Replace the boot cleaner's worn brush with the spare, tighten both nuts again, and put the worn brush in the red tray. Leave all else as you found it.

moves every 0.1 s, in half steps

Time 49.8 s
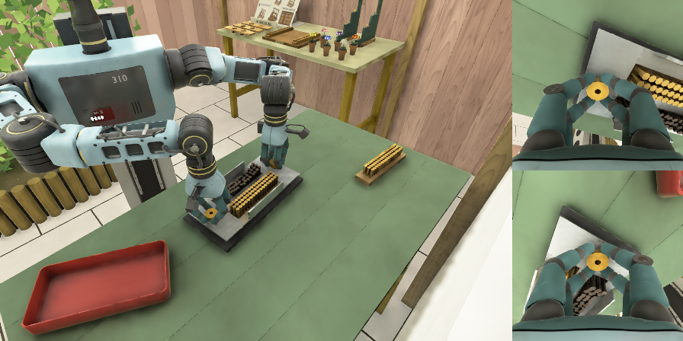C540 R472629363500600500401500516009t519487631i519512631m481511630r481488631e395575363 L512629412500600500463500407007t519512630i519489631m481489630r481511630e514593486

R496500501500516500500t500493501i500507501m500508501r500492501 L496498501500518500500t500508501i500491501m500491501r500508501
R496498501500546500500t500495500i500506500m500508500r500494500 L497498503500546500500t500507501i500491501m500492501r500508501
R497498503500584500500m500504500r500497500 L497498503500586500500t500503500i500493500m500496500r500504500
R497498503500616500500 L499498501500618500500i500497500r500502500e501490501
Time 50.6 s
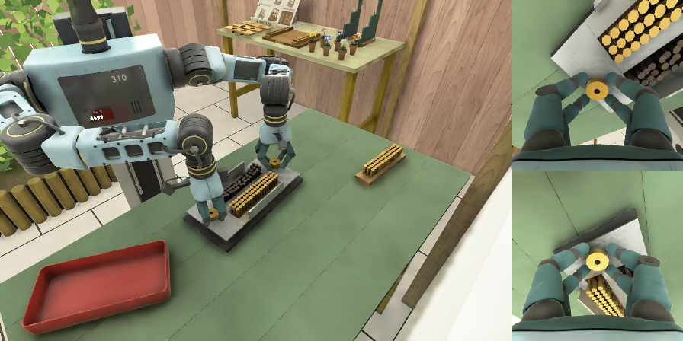C540 R472629364501600500471500596022t519481631i519519631m481519631r481481631e394576363 L512629412500600500400500494023t519519631i519480631m481481631r481519631e514592486

R496498501501646501500 L499498501500644500500
R496498501501646501500 L499498501500644500500
R496498501501644499500 L497498503500646500500
R497498500500644500500 L496498501500646500500e503488500
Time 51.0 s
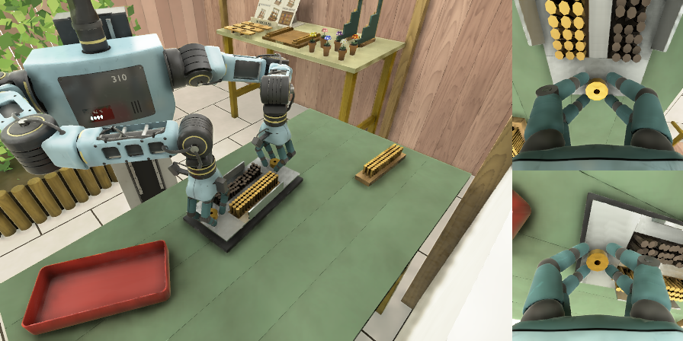C540 R472629364500600500552500586022t519481631i519519631m481519631r481481631e395576363 L512629412500600500429500570023t519519631i519481631m481481631r481519631e514591486

R497498500500644500500 L497498500500646500500
R497500503500644500500 L497498500500644500500
R497500503500644500500 L499498501500644500500
R497500503500644500500e503500503 L499498501500644500500
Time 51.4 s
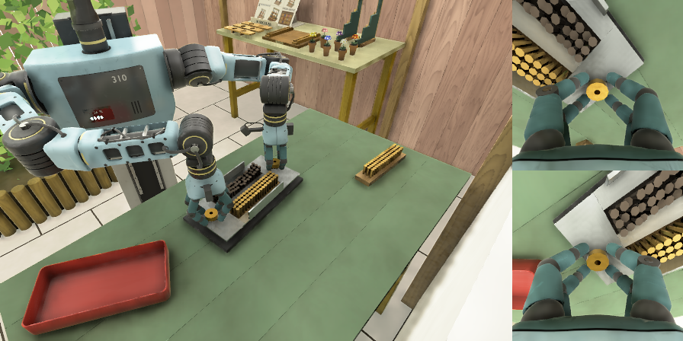C540 R472629364500600500598500519022t519481631i519519631m481519631r481481631e395577363 L512629412500600500504500600023t519519631i519481631m481481631r481519631e515590486

R497498500501646499500 L499498501500646500500
R497498500501646499500 L499500501500646500500
R497498500500646500500 L497500503501644499500e501492501
R497498503500644500500 L496498501501644499500
